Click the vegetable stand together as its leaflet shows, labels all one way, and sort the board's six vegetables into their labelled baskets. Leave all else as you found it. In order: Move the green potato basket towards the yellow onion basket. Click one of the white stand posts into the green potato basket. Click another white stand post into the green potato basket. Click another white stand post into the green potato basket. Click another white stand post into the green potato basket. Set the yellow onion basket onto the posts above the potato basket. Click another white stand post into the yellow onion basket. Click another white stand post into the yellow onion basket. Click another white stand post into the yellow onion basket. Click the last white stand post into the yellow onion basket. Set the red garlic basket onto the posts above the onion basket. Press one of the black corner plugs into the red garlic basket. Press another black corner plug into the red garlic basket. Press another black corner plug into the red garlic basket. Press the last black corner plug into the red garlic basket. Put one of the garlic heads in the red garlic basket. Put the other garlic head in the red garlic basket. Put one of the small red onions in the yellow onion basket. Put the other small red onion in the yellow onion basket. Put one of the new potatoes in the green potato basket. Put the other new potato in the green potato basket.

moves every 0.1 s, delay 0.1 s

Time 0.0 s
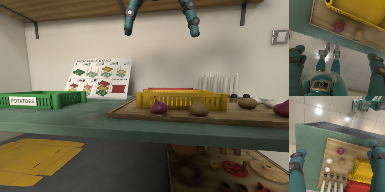C507 R598459281500600501401500487126t500425646i512574647m488574647e527423286 L510472307500600500599500513126t500575645i512426647m488426647e441427281 E493507

hold
R500497500e502501503 L500497500
R500490499501500500500e505501508 L500489499501500500500e501498502
R500482498e507497509 L500481498e501493502
R500476498501500500500e508492507 L500475499e503486499
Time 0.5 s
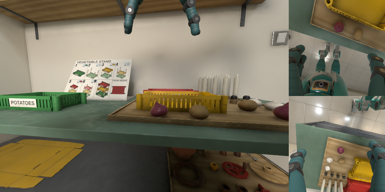C507 R598459280500600502401500487126t500425646i512574647m488574647e529426287 L510471306500600501599499513126t500575645i512426647m488426647e441429281 E493507

R500472499e508488504 L500471499501500500500e504482496
R501474499e507487501 L500474499e504482495
R501480499e505487499 L500479499e503483495
R500483499501500500500e503488498 L500482499e503483494
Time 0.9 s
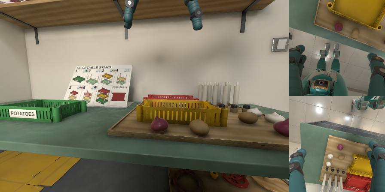C507 R598458278500600502401500487126t500425646i512574647m488574647e532431287 L510470304500600502599499513126t500575645i512426647m488426647e442432277 E493507

R499484500e502489497 L501484500e503483493
R500484500e503490497 L500485500e503484494
R501484500e504491496 L500484500e504485492
R500487501499500500500e503493494 L500488501e505486490
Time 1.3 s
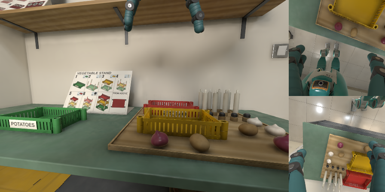C507 R598461277500600503401500487126t500425646i512574647m488574647e533437284 L510473303500600502599499513126t500575645i512426647m488426647e444435273 E493507

R500493504498500500500e500496493 L500495503499500500500e505491491
R499501505498500500500 L499504504498500500500e503501498
L499507503
hold
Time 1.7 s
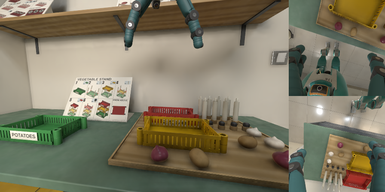C507 R598467278500600500401500486126t500425646i512574647m488574647e533444283 L510480304500600499599500513126t500575645i512426647m488426647e446441271 E493507

hold
hold
R507494501490503489500e489503497 L487500493500500500500e484493497
R513490505479506478500e479508494 L472502487499500500500e466491495
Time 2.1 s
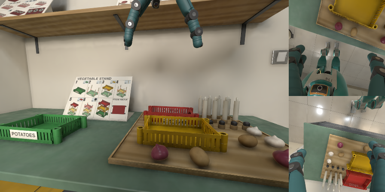C507 R601465278511599490401510489126t500425646i512574647m488574647e531444282 L506479302500600500599500513126t500575645i512426647m488426647e442439270 E493507

R510486509476507473500e476513495 L457504482498500500500e452496493
R507485511477506472500e482526501 L449505477497500499500
R504485513477505472500e488539507 L445505474496500500500
R500485516477505472500 L445503474497500500500
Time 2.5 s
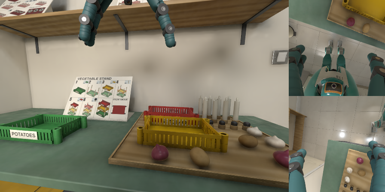C507 R604459282542581460410541489126t500425646i512574647m488574647e524455282 L488482293501600497599499512126t500575645i512426647m488426647e420439266 E493507

R495487519478505472500 L444505473497500500500
R492488521479504472500 L443505473497500500500
R488489522480504472500 L443504473496500500500
R486491523481504472500 L444504474496500500500
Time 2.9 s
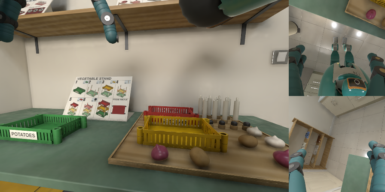C507 R601453291567535434436573474126t500425646i512574647m488574647e523474285 L460484280502600492599499513126t500575645i512426647m488426647e396443255 E493507

R484492523483503471500 L444504474496500500500e456506459
R482493523483503471500 L443505473
R479494522484504471500 L444505473
R478496522486504470500 L444505473
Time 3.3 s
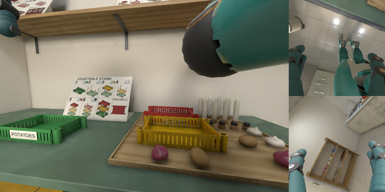C507 R594449300569493428466585459126t500425646i512574647m488574647e526492284 L438486270502599490599499513126t500575645i512426647m488426647e377446234 E493507

R477495520487504470500e514530499 L445504473500500501500
R477495519488504470500e519529500 L445505473502500501500
R476495517490505468500e526528501 L444505473503500501500
R476494515492506467500 L444505473502500501500
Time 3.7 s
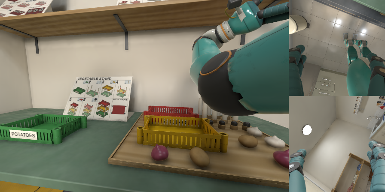C507 R583446308552452429503584445126t500425646i512574647m488574647e535505284 L414488259502600493599499513126t500575645i512426647m488426647e367449206 E493507

R476493513493507466500 L444504473502500501500
R477494512493507466500 L444505473502500501500
R477494511494508465500 L445505473502500501500
R477495510496508464500 L445505474503501501500e512502451
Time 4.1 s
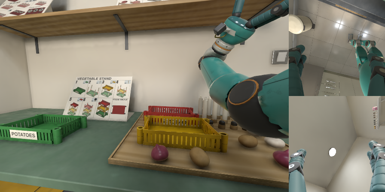C507 R570442314507427432541564435126t500425646i512574647m488574647e549511285 L386491246501600497599499513126t500575645i512426647m488426647e369449179 E493507

R478497510496508464500 L449504475503501501500e512504459
R479499510496509464500 L454504478502500501500e511503469
R480502510496509463500 L464503483502500501500e508502480
R481504511496509463500 L476502488
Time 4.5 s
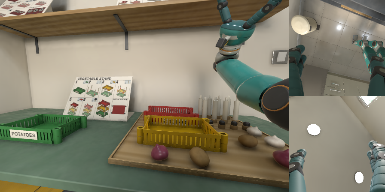C507 R560442319459433439559532426126t500425646i512574647m488574647e567509287 L368492237501600500599499512126t500575645i512426647m488426647e373451165 E493507

R483507511496509464500 L488501494
R485511512496509464500
R486514512495509464500
R487515512494509466500
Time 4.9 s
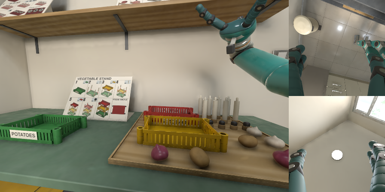C507 R552447323426457448558499418126t500425646i512574647m488574647e582501286 L366493236500600500599500512126t500575645i512426647m488426647e374451163 E493507

R488519513493509467500e531480495
R488522514493509467500e529477495
R487525514493508468500e521478497
R485527513492507469500e512479499
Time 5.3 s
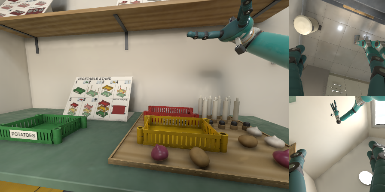C507 R545459330407499462535462414126t500425646i512574647m488574647e593492285 L366492236500600500599500512126t500575645i512426647m488426647e374450163 E493507

R482529512492507470500e509479499
R481528511492506471500e503479501
R479531511492506471500e496482504
R477532510494505471500e493481505
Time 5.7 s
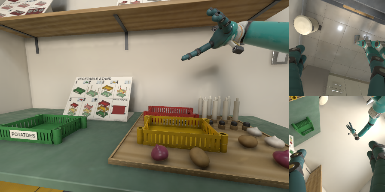C507 R536473335412536468506442419126t500425646i512574647m488574647e594484286 L366493236500600500599500512126t500575645i512426647m488426647e374451163 E493507

R476530508495505470500
R476530507496505470500
R475528505499505471500
R475526505501505470500e480480507
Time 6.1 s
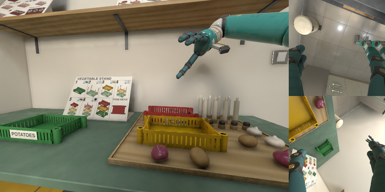C507 R527485338431566471478442422126t500425646i512574647m488574647e587476289 L366493236500600500599500512126t500575645i512426647m488426647e374451163 E493507

R476523505503505470500e477477507
R478520505505505470500
R480517506508505471500
R482512507511505471500e470477503
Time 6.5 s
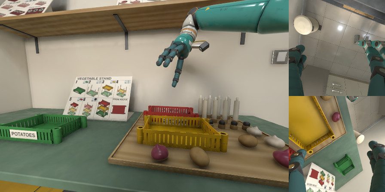C507 R517496341470594483447468421126t500425646i512574647m488574647e575467292 L366492236500600500599500512126t500575645i512426647m488426647e374451163 E493507

R485506508514506471500e470475501
R488501509515505474500e471479500
R493501506510503484500
hold
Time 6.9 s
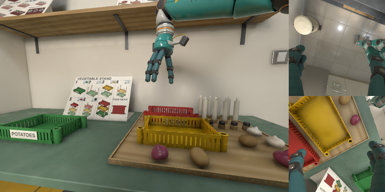C507 R513497344499600500438499422126t500425646i512574647m488574647e564459292 L366493236500600500599500512126t500575645i512426647m488426647e374451163 E493507

R501499501
R501499500500500500500
B500500501
B505503508
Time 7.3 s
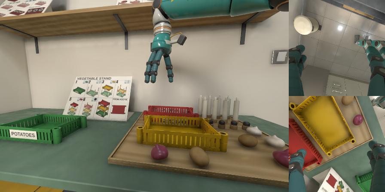C507 R513497344500600500438500422126t500425646i512574647m488574647e564459292 L366492236500600500599500512126t500575645i512426647m488426647e374451163 E493507

B512508520
B521514535
B529519548
B535523559
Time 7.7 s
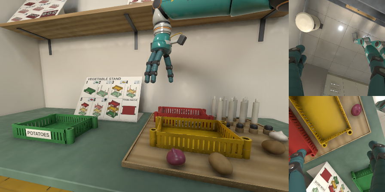C507 R513497344500600500438500422126t500425646i512574647m488574647e564459292 L366492236500600500599500512126t500575645i512426647m488426647e374451163 E493507

B538527567
R499500500 B541529572
B541529573
B540529570
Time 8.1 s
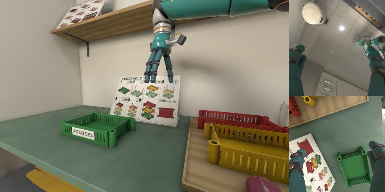C507 R513497344500600500438500422126t500425646i512574647m488574647e568459288 L366492236500600500599500512126t500575645i512426647m488426647e375450164 E493507

B538527565
B533523557
B527518547
B519513534
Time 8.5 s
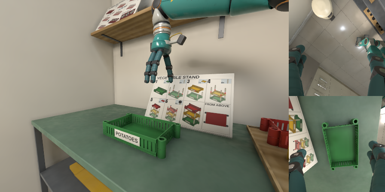C507 R513497344500600500438500422126t500425646i512574647m488574647e564459291 L366493236500600500599500512126t500575645i512426647m488426647e374450163 E493507

B511507520
hold
hold
hold
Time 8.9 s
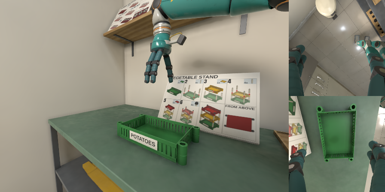C507 R513497344500600500438500422126t500425646i512574647m488574647e563459292 L366492236500600500599500512126t500575645i512426647m488426647e374451163 E493507

hold
hold
hold
hold
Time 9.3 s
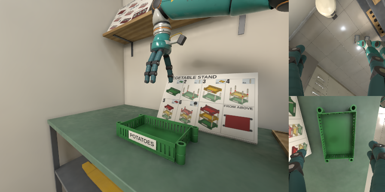C507 R513497344500600500438500422126t500425646i512574647m488574647e564459292 L366492236500600500599500512126t500575645i512426647m488426647e374450163 E493507

hold
Rt500499499i500501499m500501499
Rt500493496i500507496m500507496
Rt500483490i500517491m500517491
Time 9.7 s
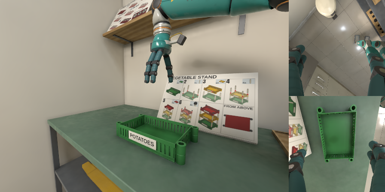C507 R513497344500600500438500422126t500421643i512577645m488577645e564459292 L366492236500600500599500512126t500575645i512426647m488426647e374451163 E493507

Rt500477484i500524485m500524485
Rt500479483i500522485m500522485
Rt500488489
hold
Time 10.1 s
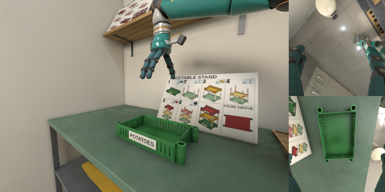C507 R513497344500600500438500422126t500399627i512601630m488601630e564459292 L366492236500600500599500512126t500575645i512426647m488426647e374451163 E493507

hold
Rt500499499
R499507501
R497522504
R495538507
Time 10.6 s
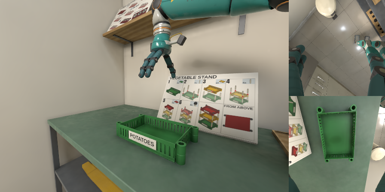C507 R513499344500600500438500422126t500398626i512601630m488601630e564461292 L366492236500600500599500512126t500575645i512426647m488426647e374451163 E493507

R494548509
R494549509
R495542507
R496529505
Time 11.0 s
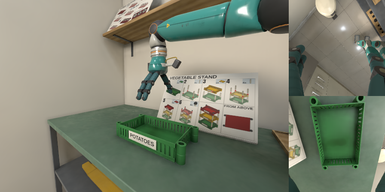C507 R510521348500600500437500422126t500398626i512601630m488601630e561471293 L366492236500600500599500512126t500575645i512426647m488426647e374450163 E493507

R498514502
hold
hold
hold
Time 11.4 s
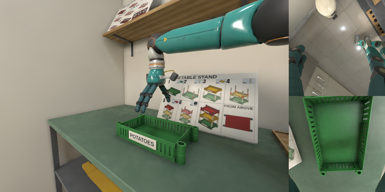C507 R510525349500600500437500422126t500398626i512601630m488601630e560473294 L366492236500600500599500512126t500575645i512426647m488426647e374451163 E493507

R499512499500499500500
R497524499
R496529499
R496527499500499500500
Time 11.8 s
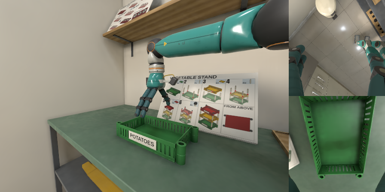C507 R509532349500600500438500421126t500398625i512601630m488601630e560477294 L366492236500600500599500512126t500575645i512426647m488426647e374451163 E493507

R498526499
R499523499
R500522500
R500519500
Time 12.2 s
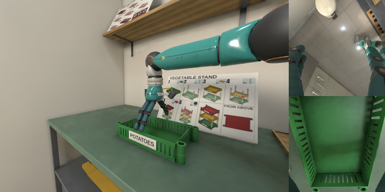C507 R508544348500600500439500421126t500398625i512601630m488601630e559483293 L366492236500600500599500512126t500575645i512426647m488426647e374451163 E493507

R500512500
hold
hold
hold
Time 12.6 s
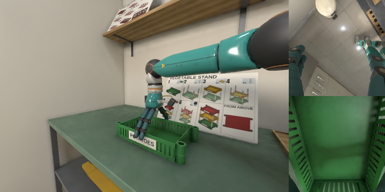C507 R508547348500600500439500421126t500398625i512601630m488601630e559484293 L366492236500600500599500512126t500575645i512426647m488426647e374451163 E493507

Rt500508508i500490506m500490506
Rt500512510i500487508m500487508
Rt500512510i500500501m500494505
Rt500506504i500498501m500499501
Rt500514508i500489506m500491505
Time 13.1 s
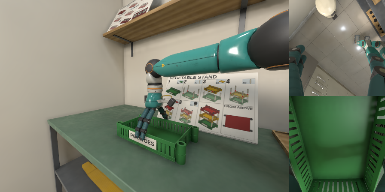C507 R508546348500600500439500421126t500404632i512598632m488596633e559484293 L366492236500600500599500512126t500575645i512426647m488426647e374451163 E493507

Rt500523512i500478512m500480511
Rt500526513i500477512m500477512
Rt500527513
R501494502499499500500
R502481506499496500500
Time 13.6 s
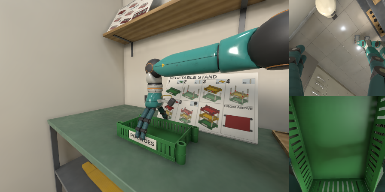C507 R508546348500600499439500421126t500406632i512594634m488593634e559484293 L366492236500600500599500512126t500575645i512426647m488426647e374451163 E493507

R505469513500490500500
R510465518500483500500
R514470511500479500500
R516478495500477500500
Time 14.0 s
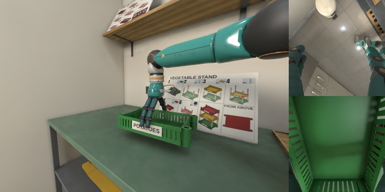C507 R511534354500600499455499411126t500406633i512594634m488593634e556476294 L366492236500600500599500512126t500575645i512426647m488426647e374451163 E493507

R519484480500477500500
R520486471500477500500
R521487466499478500500
R520489465499478500500
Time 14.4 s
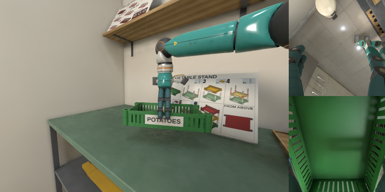C507 R519527345500600500489500401126t500406633i512594634m488593634e576474292 L366492236500600500599500512126t500575645i512426647m488426647e374451163 E493507

R520494466499477500500t500525512i500478511m500479511
R522502466499477500500
R523510468499477500500
R522517470499477500500
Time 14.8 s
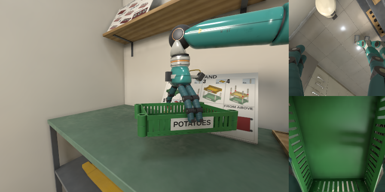C507 R530527328500600501528501404126t500406632i512593634m488593634e593474286 L366492236500600500599500512126t500575645i512426647m488426647e374451163 E493507

R520520472498478500500
R519520474498478499500
R517520478499482500500
R516523482500488500500
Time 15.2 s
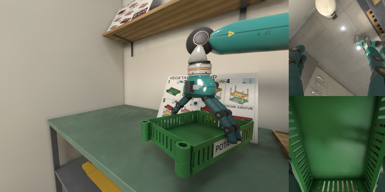C507 R539536317500600500557500418126t500406632i512593634m488593634e604477280 L366492236500600500599500512126t500575645i512426647m488426647e374451163 E493507

R511523489499494500500
R505519495499498500500
R501515499
R500512500
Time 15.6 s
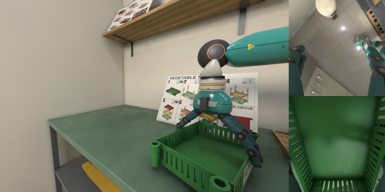C507 R542545314500600499562500421126t500406632i512593634m488593634e607481278 L366492236500600500599500512126t500575645i512426647m488426647e374451163 E493507

R500507500
hold
hold
hold
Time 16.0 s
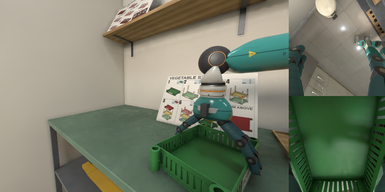C507 R542546315499600501561501421126t500405632i512593634m488593634e608482278 L366492236500600500599500512126t500575645i512426647m488426647e374451163 E493507

R500503500499500499500t500512507i500490506m500490506
Rt500499500i500500501m500500501
Rt500499499i500502499m500502499
Rt500498498i500503498m500503498
Rt500498497i500503498m500503498
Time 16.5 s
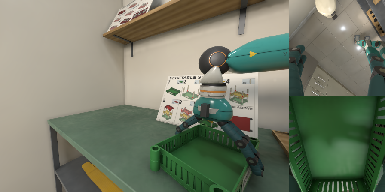C507 R542546315499600500562501421126t500402630i512596633m488596633e608482278 L366492236500600500599500512126t500575645i512426647m488426647e374451163 E493507

Rt500496497i500507496m500506497
Rt500496497i500508495m500505497
Ri500505497
Rt500499499i500500499m500500499
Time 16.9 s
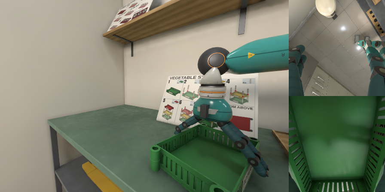C507 R542547314500600500561500421126t500398626i512604627m488602629e607482278 L366492236500600500599500512126t500575645i512426647m488426647e374451163 E493507

Ri500498501
hold
hold
R500494500
R500484500
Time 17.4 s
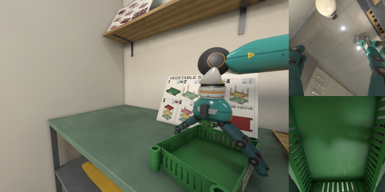C507 R542547314500600500562500421126t500398626i512602629m488601629e607481278 L366492236500600500599500512126t500575645i512426647m488426647e374451163 E493507

R500474500
R499469501
R499470501
R500475501
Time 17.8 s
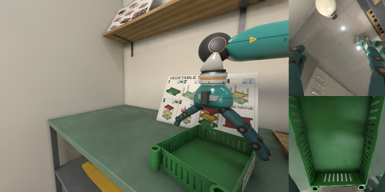C507 R541535315500600500562500421126t500398626i512602629m488601629e607476278 L366492236500600500599500512126t500575645i512426647m488426647e374451163 E493507

R500484500
R500493500
hold
hold
